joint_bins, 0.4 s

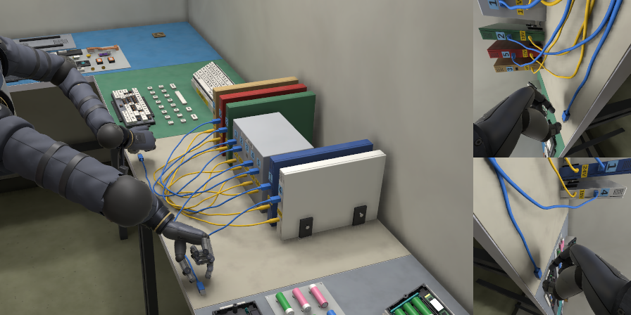R joints 74 45 -121 112 15 -97 74, 470 -338 39, -2 -75 -66, 100 -2 0, 11, tips 16 28 124, 15 66 125, 6 43 74, -10 40 66, -22 39 60. L joints 53 42 -95 111 2 -105 58, 470 289 38, 1 76 -66, -100 1 -1, 11, tips 15 -29 125, 15 -65 126, 6 -44 74, -10 -40 66, -21 -39 59. Torso joints 783. Base. Camera 167 -1375 983, 31 81 -50, 94 -35 1

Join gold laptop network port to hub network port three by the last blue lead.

122 123 122 118 122 135 136 30 128 128 128 128 128 128 128 128 128 128 128 128 128 128 128 122 125 124 118 121 138 131 28 128 128 128 128 128 128 128 128 128 128 128 128 128 128 128 128 128 128 128
